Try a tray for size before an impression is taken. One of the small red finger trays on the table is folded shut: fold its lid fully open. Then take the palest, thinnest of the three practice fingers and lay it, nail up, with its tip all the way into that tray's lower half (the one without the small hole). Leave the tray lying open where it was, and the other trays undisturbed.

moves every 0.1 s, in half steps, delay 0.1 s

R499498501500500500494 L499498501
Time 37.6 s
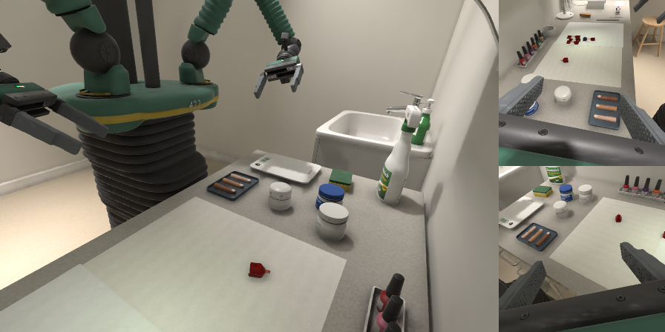C524 R427542366583555507513493401110e385434391 L522526445473548417414526543110e489434508

R511502498
R532510490501504499482
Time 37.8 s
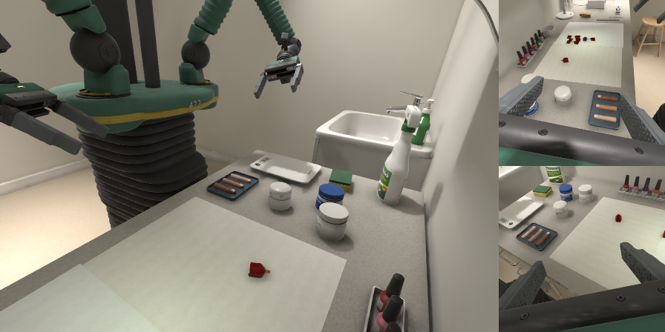C524 R427542365583555507513493401104e385434391 L522526445473548417414526543110e489434508

R555522480501506499500
R574530472501508499488
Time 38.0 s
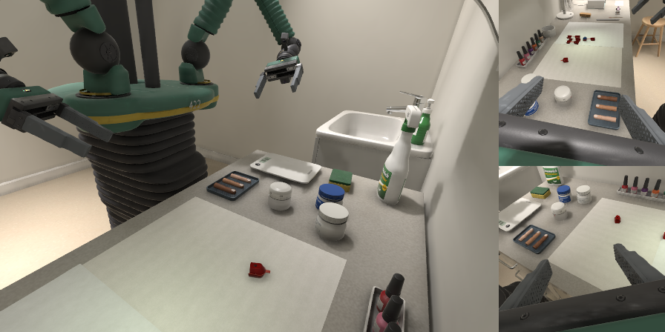C524 R433544363584554506511494401092e386435388 L522526445473548417414526543110e489434508

R585536467501510499500
R590538463501512499488
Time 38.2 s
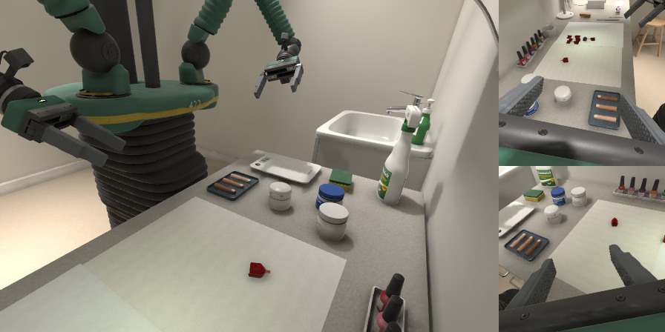C524 R442549359584554504508495400080e387438382 L522526445473548417414526543110e489434508

R593538463500512497500
R593540463500512497491
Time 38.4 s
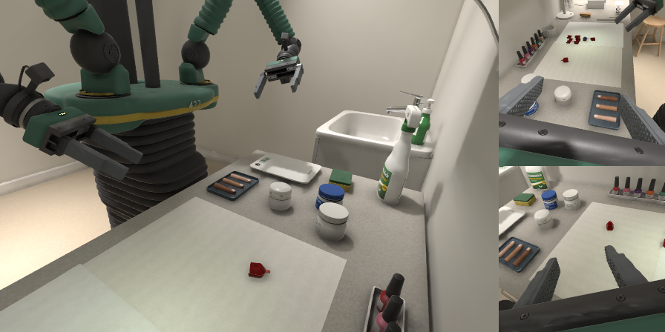C524 R453553355585553501504496400068e389442376 L522526445473548417414526543110e489434508

R593540463501512499500
R594538462501512499490
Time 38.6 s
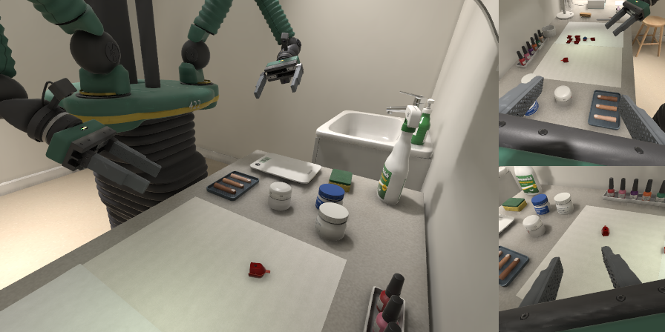C524 R463558351585552498500497400059e392447370 L522526445473548417414526543110e489434508

R596538463501512499500
R594540464501512499492
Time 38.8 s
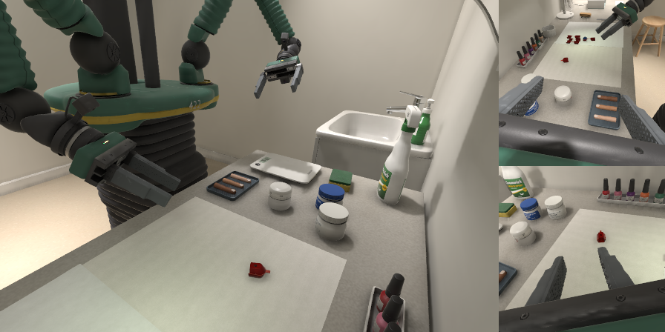C524 R473562347585552496496498400049e396452364 L522526445473548417414526543110e489434508

R593540463500512497500
R593540463500512497500e545562457
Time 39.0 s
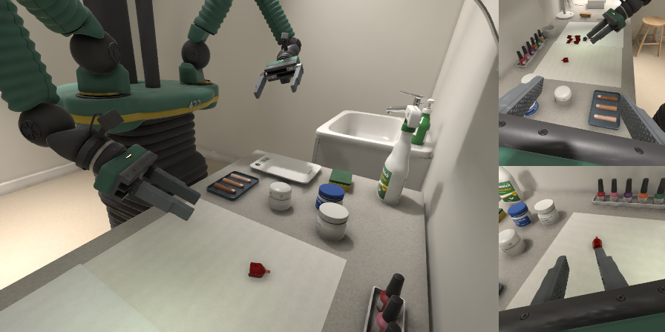C524 R483567343586551493493499400041e400459359 L522526445473548417414526543110e489434508

R588542464501512499500
R583544467500512500500
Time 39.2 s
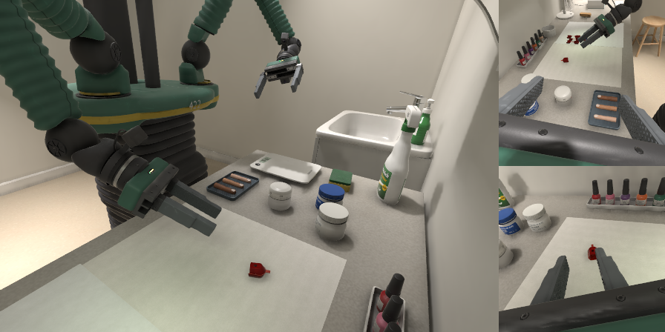C524 R493572339586550490489500401041e405466355 L522526445473548417414526543110e489434508

R569540476500510500500
R552530483499508499500
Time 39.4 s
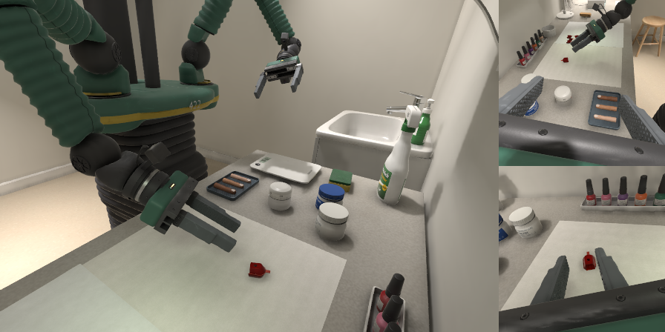C524 R501577336585550488486500401041e411471353 L522526445473548417414526543110e489434508

R530518489 L498496504
hold
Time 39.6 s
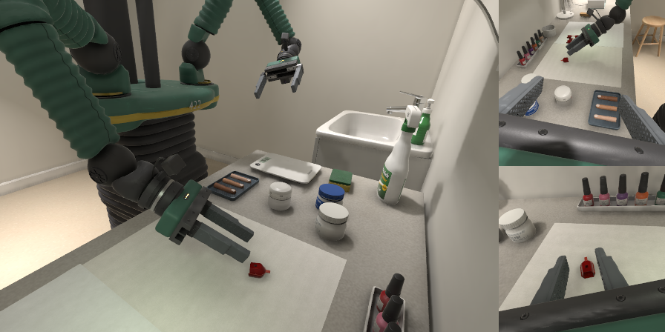C524 R505580335586550486484500401041e414475352 L522526445473548417414526543110e489434508

R500498500500502500500
R499496501
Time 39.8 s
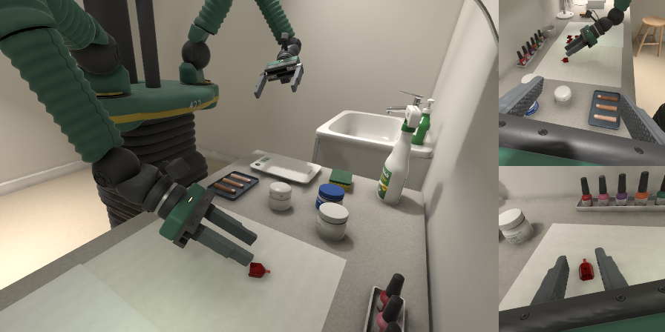C524 R505580335586550486484500401041e414475352 L522526445473548417414526543110e489434508

R499496501500500500497
R503504500
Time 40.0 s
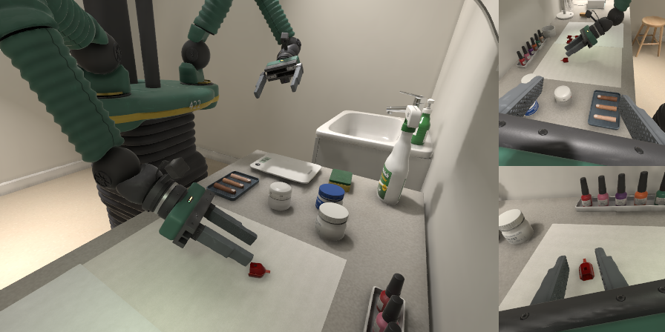C524 R505580335586550486484500401038e414475352 L522526445473548417414526543110e489434508

R510516499500502500497
R513524499
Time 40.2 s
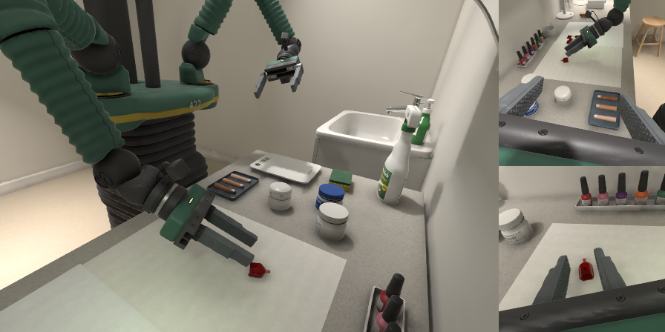C524 R506582334585550486483500401035e415477351 L522526445473548417414526543110e489434508

R510524499500502500497
R506522500
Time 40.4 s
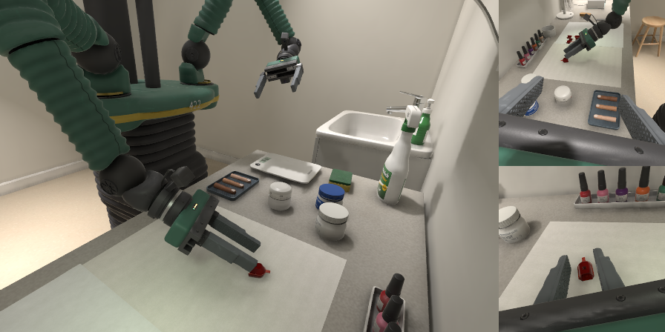C524 R507585334585550485483500402032e417480350 L522526445473548417414526543110e489434508

R504518502499500501497
R503510503
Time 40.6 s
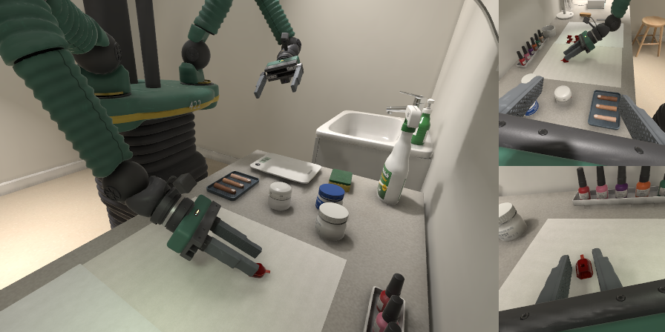C524 R508587334585550485483500402029e418482350 L522526445473548417414526543110e489434508

R501502501500500500497
hold
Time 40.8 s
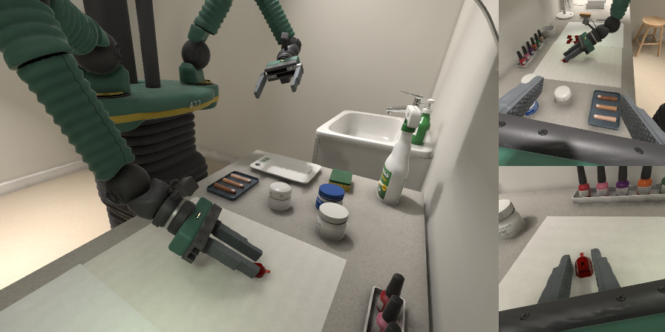C524 R508588334585550485483500402026e418482350 L522526445473548417414526543110e489434508

R499496501499500499497
hold
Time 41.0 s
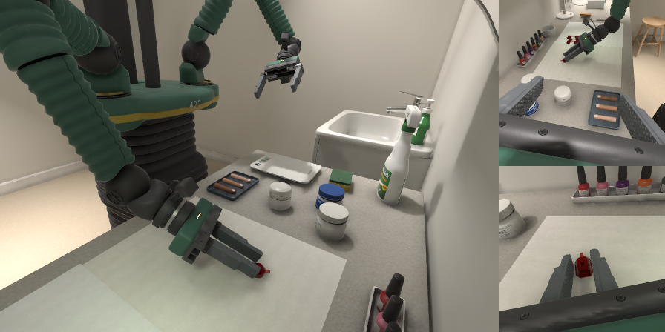C524 R508588334585550485483500402023e418482350 L522526445473548417414526543110e489434508

R499496501500500500497
hold
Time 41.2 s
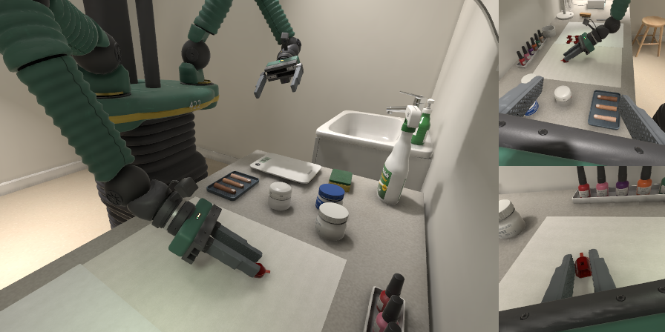C524 R508588334585550485483500402020e418483350 L522526445473548417414526543110e489434508

R499496501500500500497
hold
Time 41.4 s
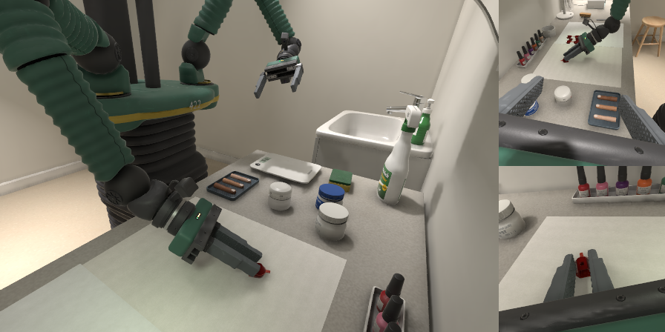C524 R508588334585550485483500402018e418482350 L522526445473548417414526543110e489434508

R500496503500500500497
hold
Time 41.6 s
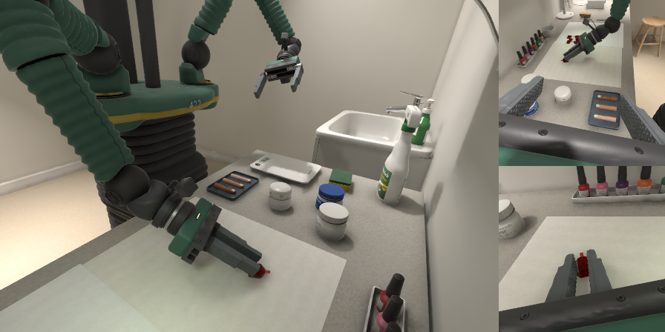C524 R508588334585550485483500402016e418482350 L522526445473548417414526543110e489434508

hold
R500496500501500504500
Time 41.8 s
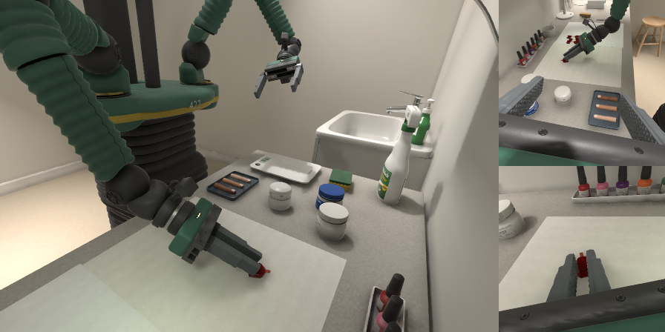C524 R508588334585550485483500402016e418482350 L522526445473548417414526543110e489434508

R500494500502500511500
R501492501503500521500
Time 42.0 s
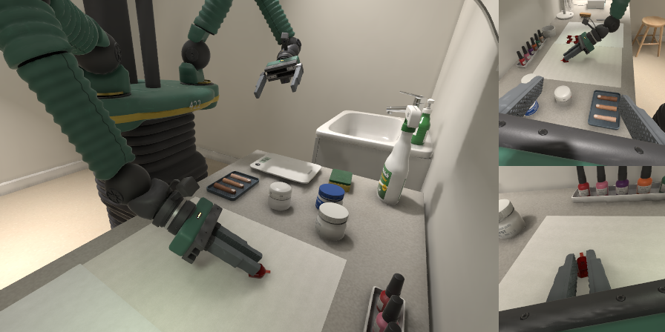C524 R508588334583553485483500402016e419480351 L522526445473548417414526543110e489434508

R503492503504500529500
R505490503507500534500
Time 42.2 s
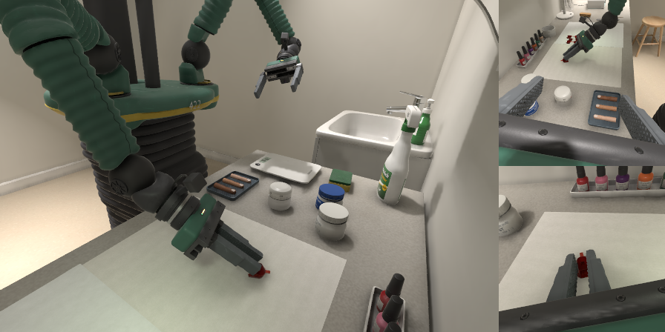C524 R509587334578562486483500402016e422475353 L522526445473548417414526543110e489434508

R507490502506500537500
R504490502505500536500
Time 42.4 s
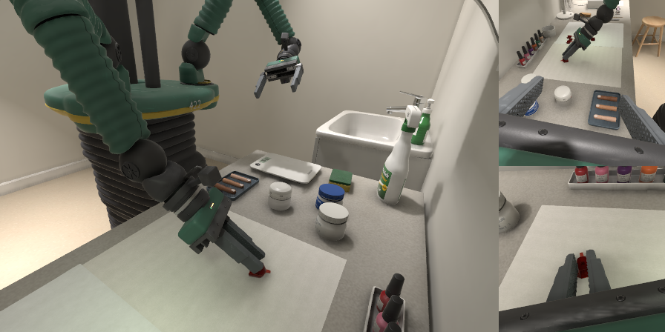C524 R509587334568572488483500402016e425470356 L522526445473548417414526543110e489434508

R503492500504500531500
R501492499504500526500
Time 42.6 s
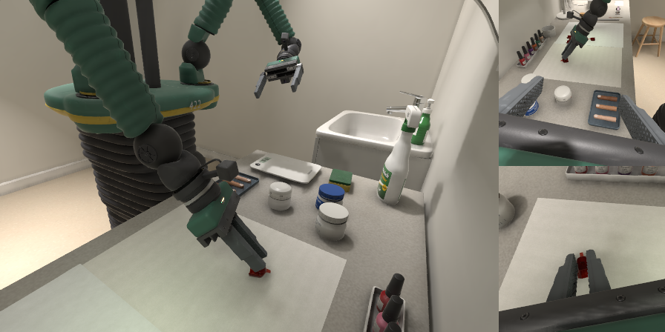C524 R510586334560580489483500402016e425468357 L522526445473548417414526543110e489434508

R500494500503500519500
R499494501501500510500
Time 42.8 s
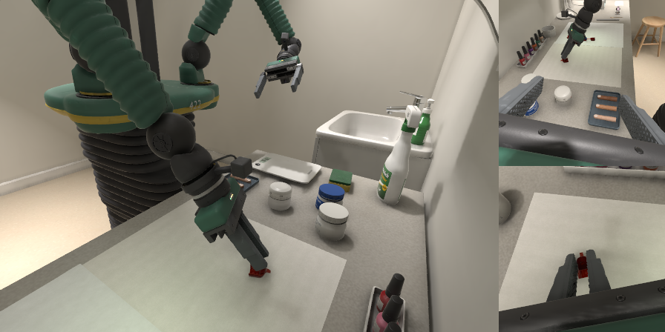C524 R510586334553584491483500402016e424469356 L522526445473548417414526543110e489434508

R500496503500500503497
hold
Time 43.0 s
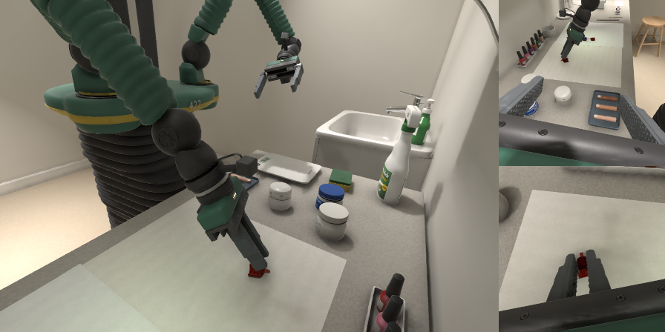C524 R510586334552585491483500402016e425469356 L522526445473548417414526543110e489434508

hold
hold
hold
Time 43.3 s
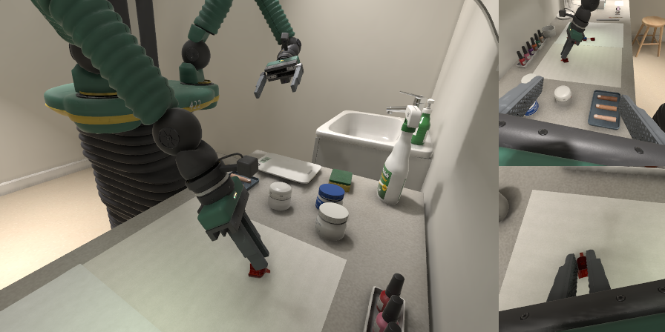C524 R510586334552585491483500402016e425469356 L522526445473548417414526543110e489434508

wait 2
R499494501
R497494503
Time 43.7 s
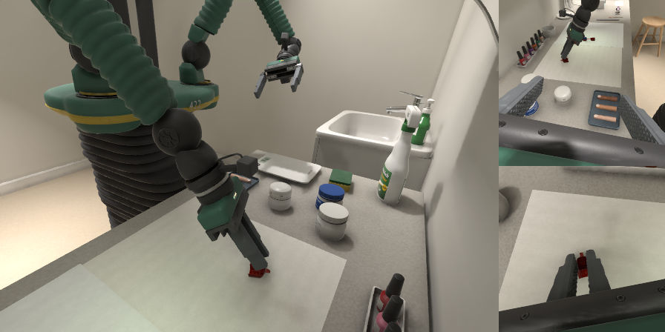C524 R510586334552585491483500402016e425469356 L522526445473548417414526543110e489434508

hold
R500496503
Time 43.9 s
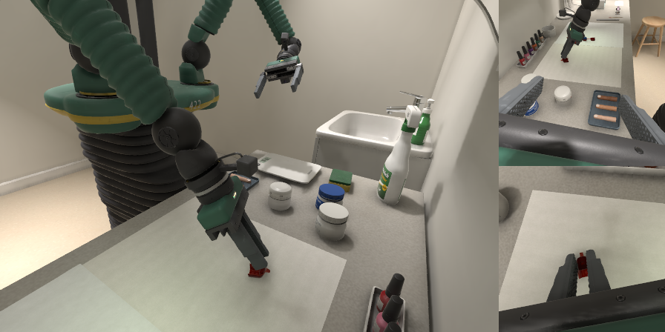C524 R510585334552585491483500402016e424469356 L522526445473548417414526543110e489434508

hold
R499496501500500500522
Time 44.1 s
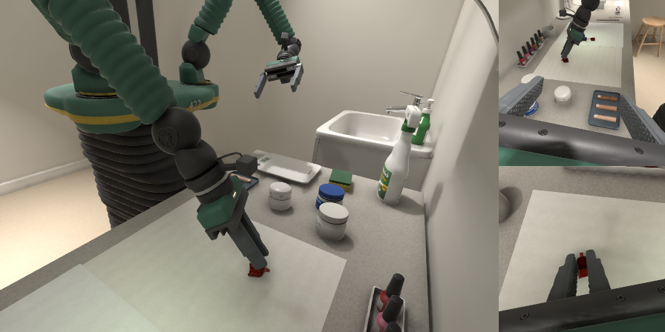C524 R510585334552585491483500402016e425469356 L522526445473548417414526543110e489434508

R499496501
hold
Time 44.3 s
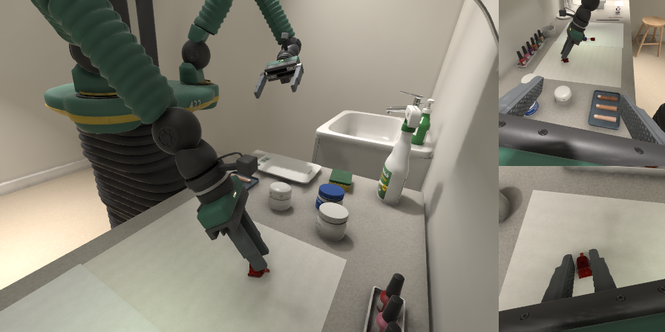C524 R510585334552585491483500402038e424469356 L522526445473548417414526543110e489434508

hold
hold
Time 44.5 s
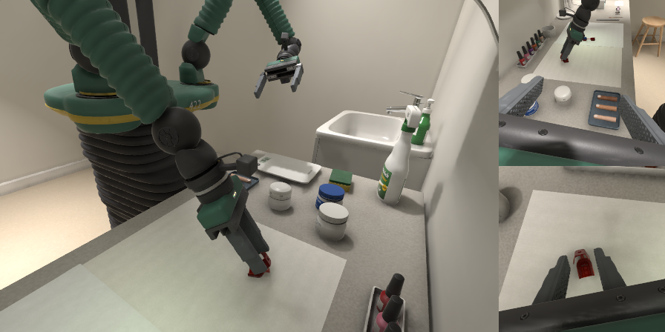C524 R510585334552585491483500402038e424469356 L522526445473548417414526543110e489434508

R501496501500500497500
R506494500498500491500
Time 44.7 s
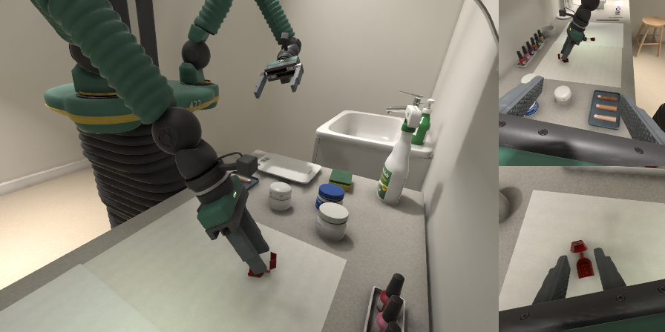C524 R510585334553584491483500402038e424469356 L522526445473548417414526543110e489434508

R508492500497500484500
R514490501496500477500
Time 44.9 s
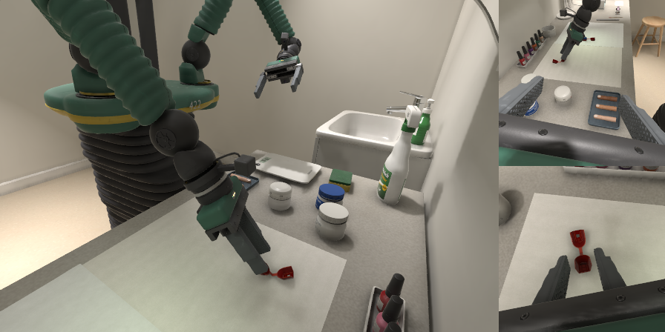C524 R511585334557581490483500402038e425468357 L522526445473548417414526543110e489434508

R518488500496500471500e507508499
R521486497495500467500e503518492
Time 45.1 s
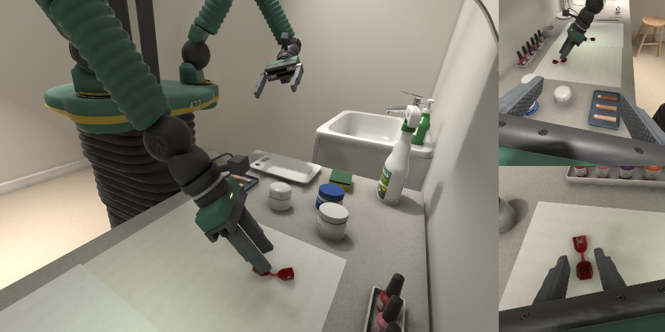C524 R514584334565575489483500402038e426469357 L522526446473548417414526543110e488434508

R517488495493500468500e501522489
R514486498493500471500e496526487
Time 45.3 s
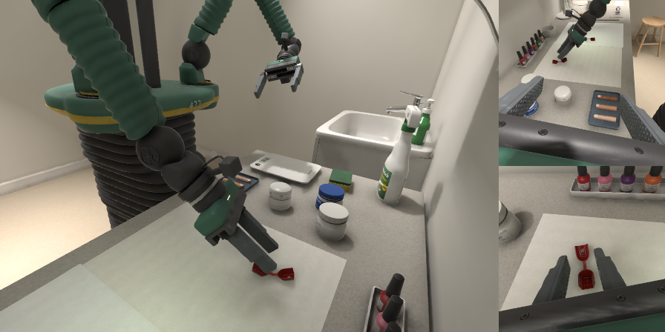C524 R516583333574566487483500401038e426471356 L522526445473548417414526543110e489434508

R511490501496500477500e495526488
R508490500497500484500e498520491
